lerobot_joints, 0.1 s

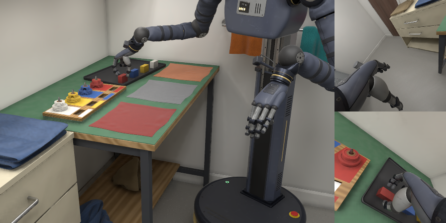R joints -36 34 35 110 12 -73 63, 269 -604 46, 0 0 -100, 29 -96 0, 40, tips 15 19 124, 24 75 125, 7 75 125, -10 40 66, -21 39 60. L joints -3 29 -2 124 21 -81 17, 454 287 114, 0 0 -100, -100 0 0, 96, tips 15 12 123, 21 -106 124, 4 -106 125, -13 -107 122, -28 -104 102. Torso joints 776. Base. Camera 1400 845 596, -65 -66 -38, -71 70 0
{"right_j1.pos": -35.6, "right_j2.pos": 33.5, "right_j3.pos": 34.7, "right_j4.pos": 110.3, "right_j5.pos": 12.2, "right_j6.pos": -72.9, "right_j7.pos": 63.0, "right_grip.pos": 42, "right_thumb_x.pos": 15.1, "right_thumb_y.pos": 19.3, "right_thumb_z.pos": 124.5, "right_index_x.pos": 24.0, "right_index_y.pos": 74.5, "right_index_z.pos": 125.1, "right_middle_x.pos": 6.5, "right_middle_y.pos": 74.6, "right_middle_z.pos": 125.0, "right_ring_x.pos": -9.9, "right_ring_y.pos": 40.0, "right_ring_z.pos": 65.8, "right_little_x.pos": -21.4, "right_little_y.pos": 39.0, "right_little_z.pos": 59.6, "left_j1.pos": -2.8, "left_j2.pos": 29.2, "left_j3.pos": -1.5, "left_j4.pos": 124.3, "left_j5.pos": 21.3, "left_j6.pos": -80.9, "left_j7.pos": 17.4, "left_grip.pos": 100, "left_thumb_x.pos": 15.0, "left_thumb_y.pos": 12.0, "left_thumb_z.pos": 123.1, "left_index_x.pos": 21.1, "left_index_y.pos": -105.7, "left_index_z.pos": 124.2, "left_middle_x.pos": 4.0, "left_middle_y.pos": -106.2, "left_middle_z.pos": 125.3, "left_ring_x.pos": -12.6, "left_ring_y.pos": -106.9, "left_ring_z.pos": 121.5, "left_little_x.pos": -28.2, "left_little_y.pos": -104.4, "left_little_z.pos": 102.2, "t1.pos": 775.8, "forward.pos": 0.0, "left.pos": 0.0, "turn_left.pos": 0.0}

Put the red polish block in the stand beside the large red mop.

{"right_j1.pos": -34.9, "right_j2.pos": 32.9, "right_j3.pos": 33.4, "right_j4.pos": 108.6, "right_j5.pos": 11.0, "right_j6.pos": -71.1, "right_j7.pos": 63.3, "right_grip.pos": 42, "right_thumb_x.pos": 15.2, "right_thumb_y.pos": 19.3, "right_thumb_z.pos": 124.5, "right_index_x.pos": 24.3, "right_index_y.pos": 74.2, "right_index_z.pos": 125.1, "right_middle_x.pos": 6.5, "right_middle_y.pos": 74.7, "right_middle_z.pos": 124.9, "right_ring_x.pos": -9.9, "right_ring_y.pos": 40.0, "right_ring_z.pos": 65.9, "right_little_x.pos": -21.2, "right_little_y.pos": 39.0, "right_little_z.pos": 59.7, "left_j1.pos": -2.9, "left_j2.pos": 29.2, "left_j3.pos": -1.6, "left_j4.pos": 124.2, "left_j5.pos": 21.2, "left_j6.pos": -80.7, "left_j7.pos": 17.3, "left_grip.pos": 100, "left_thumb_x.pos": 15.0, "left_thumb_y.pos": 12.0, "left_thumb_z.pos": 123.1, "left_index_x.pos": 21.1, "left_index_y.pos": -105.7, "left_index_z.pos": 124.2, "left_middle_x.pos": 4.0, "left_middle_y.pos": -106.2, "left_middle_z.pos": 125.3, "left_ring_x.pos": -12.6, "left_ring_y.pos": -106.9, "left_ring_z.pos": 121.5, "left_little_x.pos": -28.2, "left_little_y.pos": -104.4, "left_little_z.pos": 102.2, "t1.pos": 776.7, "forward.pos": 0.0, "left.pos": -0.2, "turn_left.pos": 0.0}
